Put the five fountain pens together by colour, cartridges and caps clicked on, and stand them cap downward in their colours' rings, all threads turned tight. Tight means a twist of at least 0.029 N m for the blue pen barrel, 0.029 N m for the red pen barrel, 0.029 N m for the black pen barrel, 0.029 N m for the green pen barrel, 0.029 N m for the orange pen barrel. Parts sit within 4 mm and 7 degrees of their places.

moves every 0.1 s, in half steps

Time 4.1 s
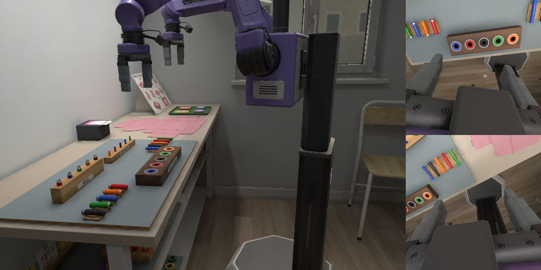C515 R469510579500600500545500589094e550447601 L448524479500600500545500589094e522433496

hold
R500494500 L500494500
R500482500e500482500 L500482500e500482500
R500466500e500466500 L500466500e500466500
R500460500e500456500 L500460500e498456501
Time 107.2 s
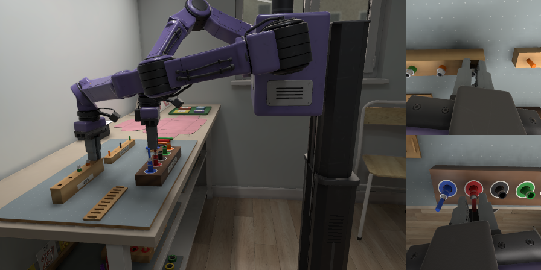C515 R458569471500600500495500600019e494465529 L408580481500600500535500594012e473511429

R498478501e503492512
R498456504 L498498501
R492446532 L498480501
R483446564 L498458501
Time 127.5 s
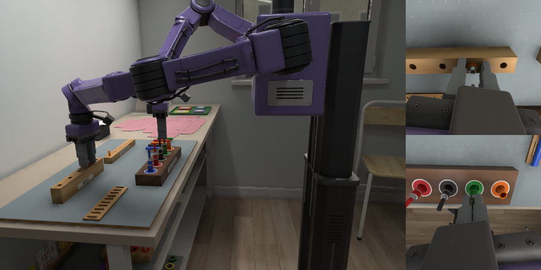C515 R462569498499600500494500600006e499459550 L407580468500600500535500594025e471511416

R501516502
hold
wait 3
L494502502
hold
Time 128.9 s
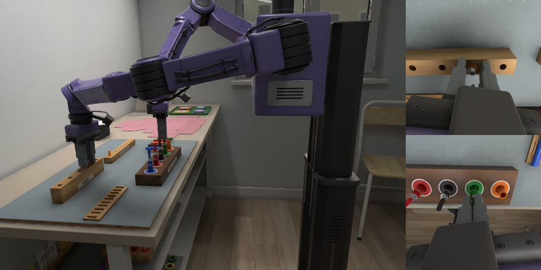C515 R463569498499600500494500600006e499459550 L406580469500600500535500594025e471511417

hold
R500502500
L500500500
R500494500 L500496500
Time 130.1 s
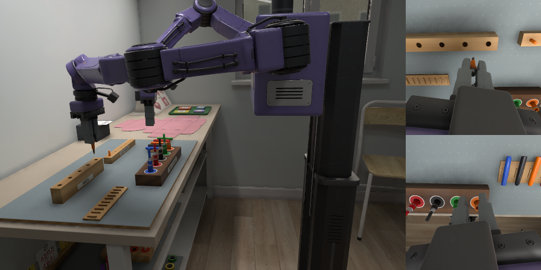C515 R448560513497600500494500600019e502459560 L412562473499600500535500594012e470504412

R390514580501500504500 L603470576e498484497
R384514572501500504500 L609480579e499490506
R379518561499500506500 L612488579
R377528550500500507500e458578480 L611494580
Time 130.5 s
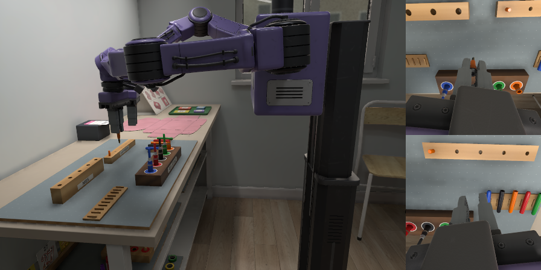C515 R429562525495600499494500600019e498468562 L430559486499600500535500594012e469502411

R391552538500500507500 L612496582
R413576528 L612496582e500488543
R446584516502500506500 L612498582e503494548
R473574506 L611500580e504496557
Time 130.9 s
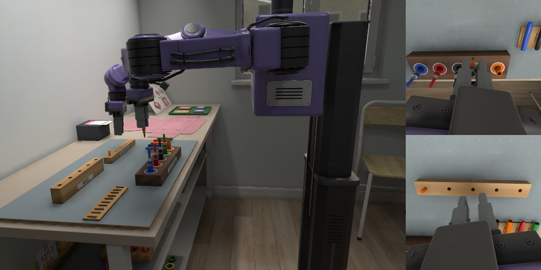C515 R415574530493600500494500600019e491483557 L448558500499600500535501594012e469500417

R492546498 L608506580e507496558
R501524497499500503500 L603516573e509502557
L576530553
L544538531
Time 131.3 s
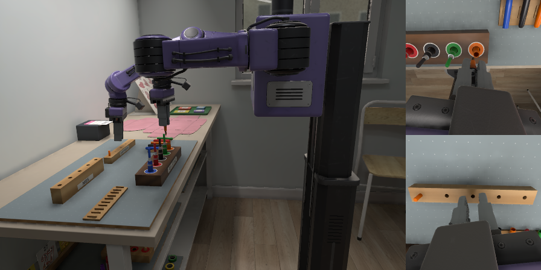C515 R415578530492600500494500600019e490487556 L464561511499600500535501594012e471500427

L515534512
L504520502
hold
hold
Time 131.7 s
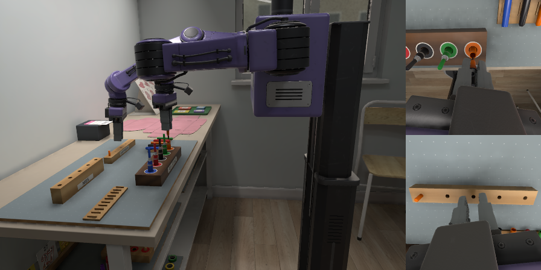C515 R415578529492600500494500600019e490487556 L465565512500600500535500594012e471501429

hold
hold
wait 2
L502498499
R502498499
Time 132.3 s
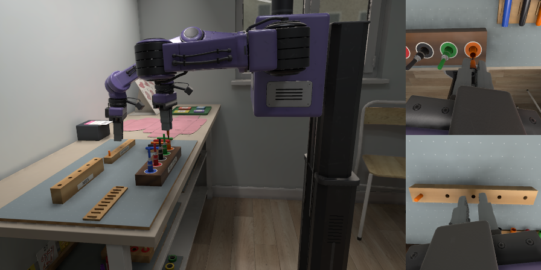C515 R415578529492600500494500600019e490487556 L465564512500600500535500594012e471501429

hold
hold
hold
L499510498
L499522498
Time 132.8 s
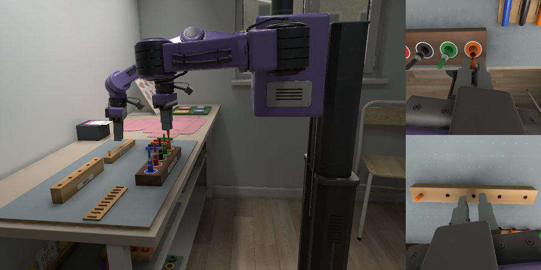C515 R415578529492600500494500600019e490487556 L465565512500600500535500594012e471501428

L501536497e503528501
L502544499
L502548499
L500548500
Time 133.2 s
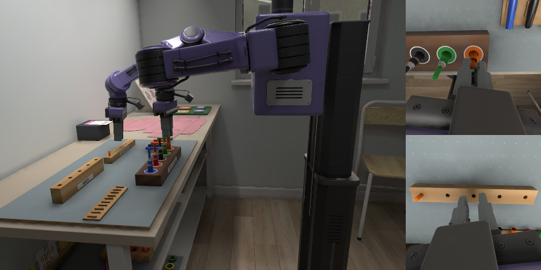C515 R415578529492600500494500600019e490486556 L465572512500600500535500594012e472506429

R500500500 L500542500
L500534500
L500522500
hold
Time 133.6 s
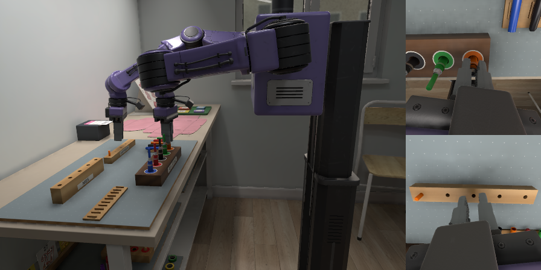C515 R415578529491600500494500600019e490486556 L465576512499600500535500594012e472508429

hold
hold
hold
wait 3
R497502502
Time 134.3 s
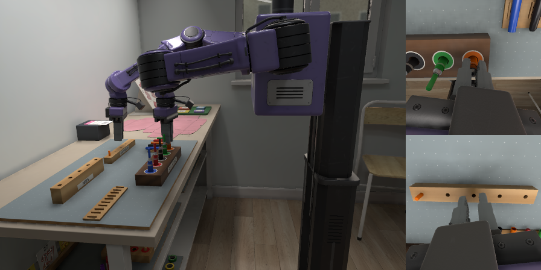C515 R415578529491600500494500600019e490486556 L465576512499600500535500594012e472508429

hold
hold
hold
L501506497
L501502497499500498513
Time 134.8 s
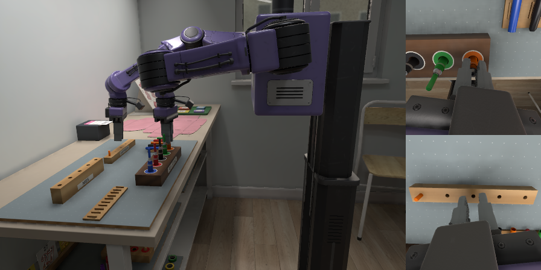C515 R415578529491600500494500600019e490487556 L465576512499600500535500594012e472508429

L502500499
hold
R502498499
R502498496 L500494500500504500500e501506497
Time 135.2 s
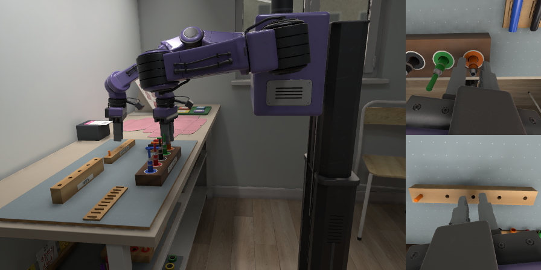C515 R415578529492600500494500600019e490487556 L465576512500600500535500594025e472508429

R500496481 L500478500500518500500e499500496
R494494461 L498456497500530500500e496488491
R489488428 L498426487500532500500e492468484
R485484405 L496408472500522500500e488450467
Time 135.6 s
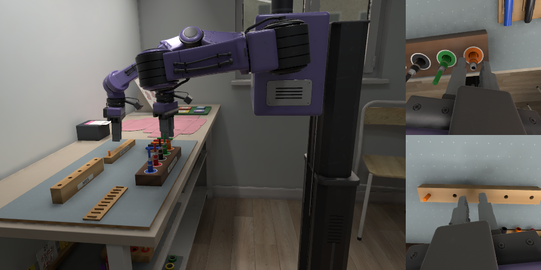C515 R414577525492600500494500600019e489487553 L465571511500600500547500588025e471506428

R484482388 L492404441e485446438
R485486390 L487416411500504500500e487450411
R488504417 L484434386e491460388
R494522451 L481450373e499474376
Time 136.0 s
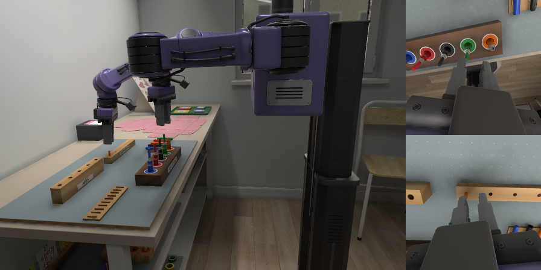C515 R411575507492600500494500600019e487489540 L463556499500600501551500586025e469498415

R498524482 L481464366e510484374
R499516496 L480472365e519490370
L482480363e529492373
L482484361e540492375
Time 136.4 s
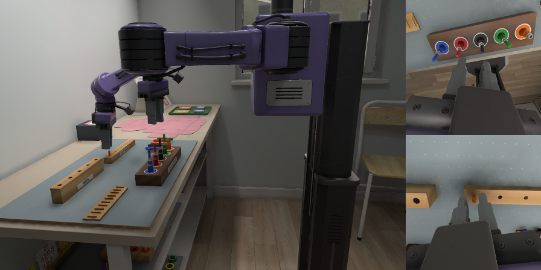C515 R411578505492600500494500600019e486492537 L460550477500600501551499586025e472496393

L481488359e548498380
L480488360e557500386
L481488362e564504390
L481492362
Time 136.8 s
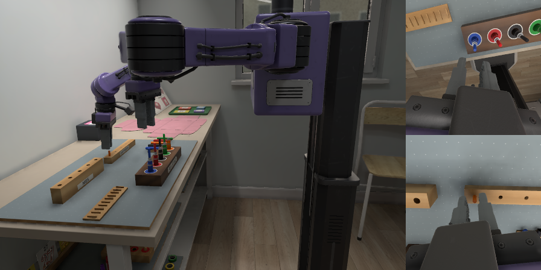C515 R411578504492600500494500600019e486492537 L457548454500600501551499586025e481496373

L481496362
L482502368
L485514395
L490526427
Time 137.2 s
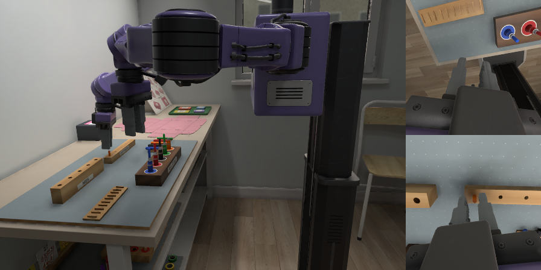C515 R411578504492600500494500600019e486492537 L453548433500600501551500586025e493496358

L496524464
hold
L501504497
hold
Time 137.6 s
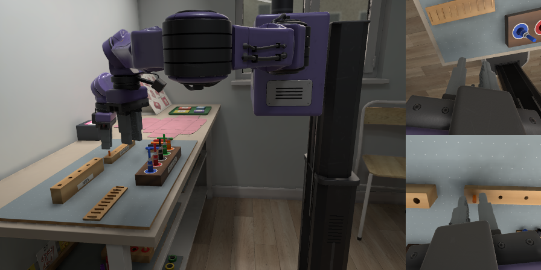C515 R411578505492600500494500600019e486492537 L453551428500600500551500586025e496497356

hold
hold
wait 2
L499500503
hold
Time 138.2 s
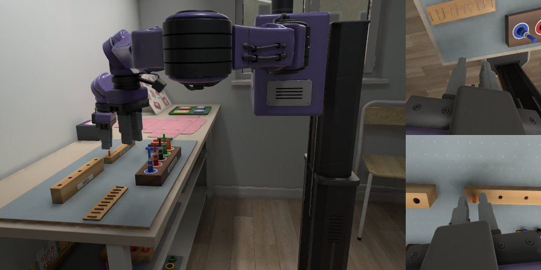C515 R411578505492600500494500600019e486492537 L453551428500600500551500586025e496497356

hold
hold
R501512502
R501526502
R503536501
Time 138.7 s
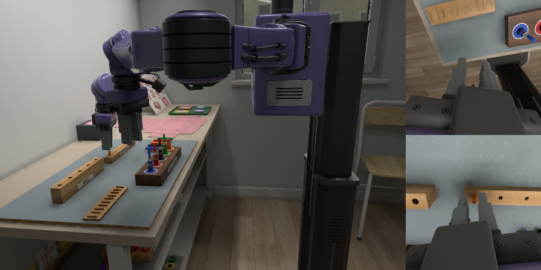C515 R411580505492600500494500600019e486493537 L453551428500600500551500586025e496497356

R502534499
R500524500
R500512500
hold
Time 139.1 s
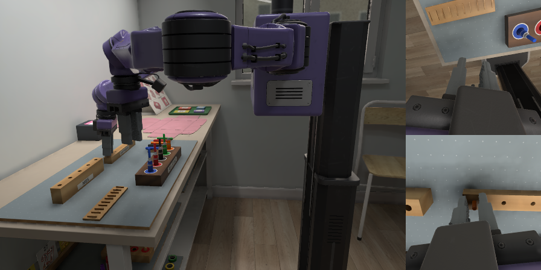C515 R411584505492600500494500600019e486496536 L453551428500600500551500586025e496497356

hold
hold
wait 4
R501498502500500500481
hold
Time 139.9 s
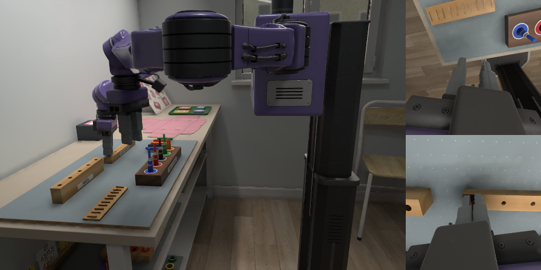C515 R411584505492600500494500600006e486496536 L453551428500600500551500586025e496497356

hold
hold
R500490500
R500472500
R503448501
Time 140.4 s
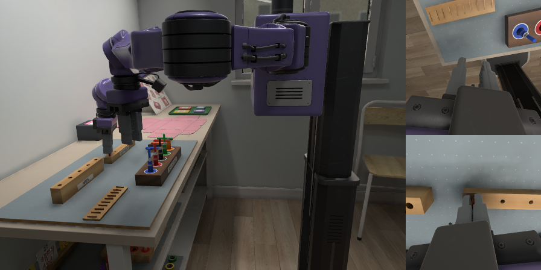C515 R411582505491600500494500600006e486495537 L453551428500600500551500586025e496497356

R510426501
R528414503
R558410507e522402559
R587420512
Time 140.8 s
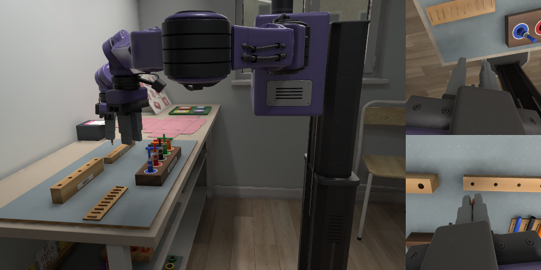C515 R416568505491600500494500600006e488483542 L453551428500600500551500586025e496497356

R611436515
R624454517
R631470517e556412559
R633478516e557424553 Le500508500
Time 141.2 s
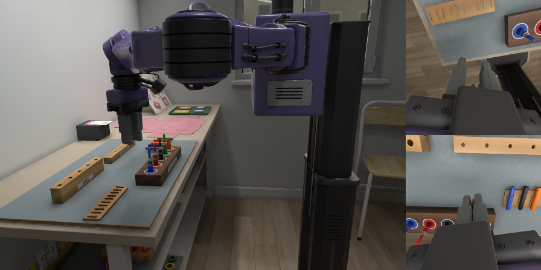C515 R436560508490600500494500600006e496465553 L453551428500600500551500586025e496497356

R634484517e558432548
R634490517e558440541
R631498517e555446533
R610514514e540464521
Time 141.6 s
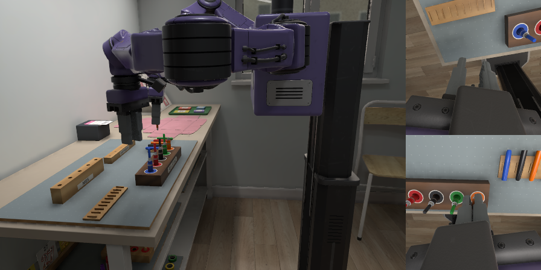C515 R458559511491600500494500600006e506454561 L453551428500600500551500586025e496498356

R570530509
R534538504
hold
hold
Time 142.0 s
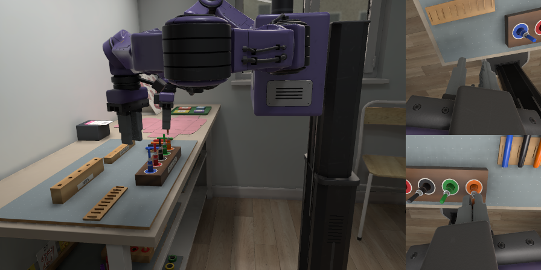C515 R464564511492600500494500600006e508453561 L453551428500600500551500586025e496498356

hold
hold
hold
hold
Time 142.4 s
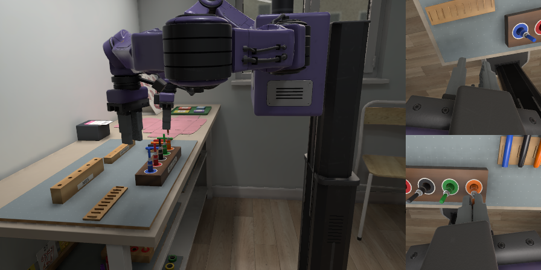C515 R465564512492600500494500600006e507453561 L453551428500600500551500586025e496498356

R500508500
R500514500
R502518499
R500516500
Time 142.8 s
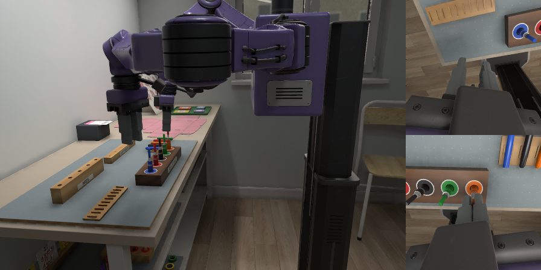C515 R465566511492600500494500600006e507453560 L453551428500600500551500586025e496498356

R500516500
R501520502
R501522502
R501526502
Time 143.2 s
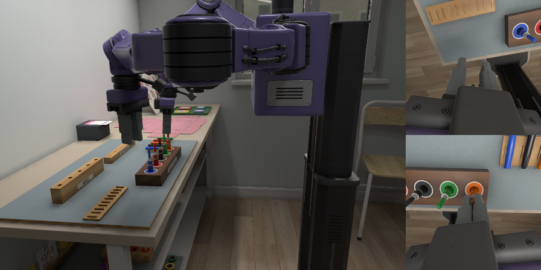C515 R465568511491600500494500600006e505454559 L453551428500600500551500586025e496498356

hold
R500518500
hold
hold
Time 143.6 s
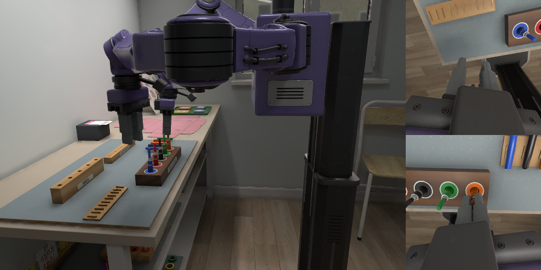C515 R464569511491600500494500600006e505454559 L453551428500600500551500586025e496498356

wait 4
L496500501
hold
hold
hold
R502508503 L497500502
R502502503499500498513e501504509
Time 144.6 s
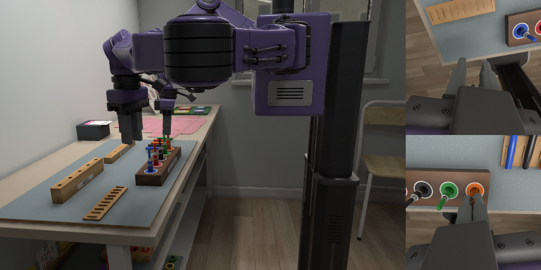C515 R464569511491600500494500600006e505455559 L453551428500600500551500586025e496498356

R499500503e501504509
Re500504507
R500496500
R502494499
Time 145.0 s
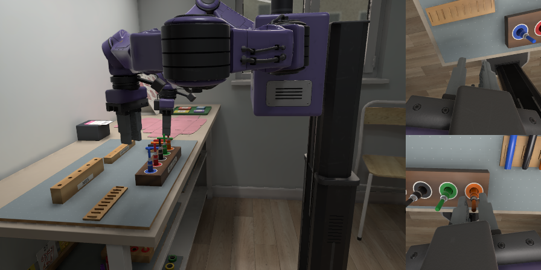C515 R464569512492600499494500600019e505455560 L452551428500600500551500586025e496498356

R502478499
R499460503501500497505
R490454514501504487500
R478462529502508474500
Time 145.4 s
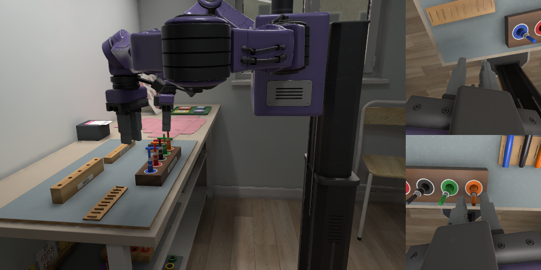C515 R464564512493600500495500600024e507453561 L453551428500600500551500586025e496498356

R460482545501512461500
R448504559501512454500e462566518
R440520569500514452500e452580508
R440530569498512453500
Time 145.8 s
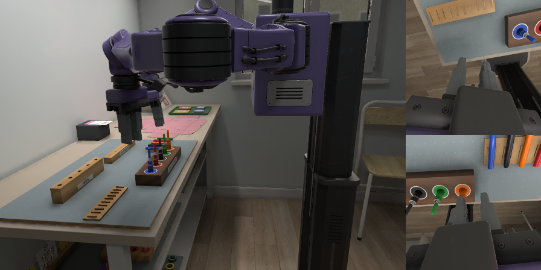C515 R457562521517599500502500600024e502462564 L453551428500600500551500586025e496498356

R446538564499514455500
R456548553497514456500
R469562540497514456500
R479574526496512457500
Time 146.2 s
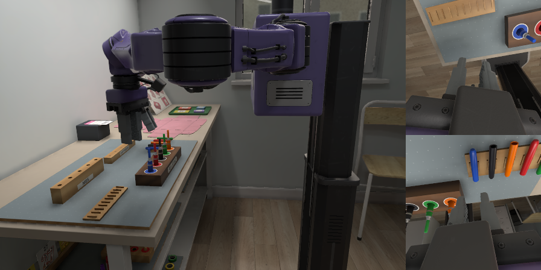C515 R449570530542591496510500600024e493478560 L453551428500600500551500586025e496498356

R490574514497510466500
R497566507499506477500
R501542502499504488500
hold
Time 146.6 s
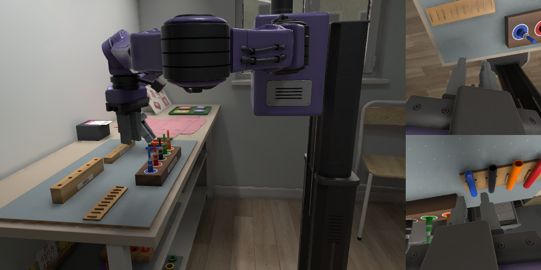C515 R448581532557582492514500599024e488495552 L452551428500600500551500586025e496498356

hold
hold
hold
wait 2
L502500499
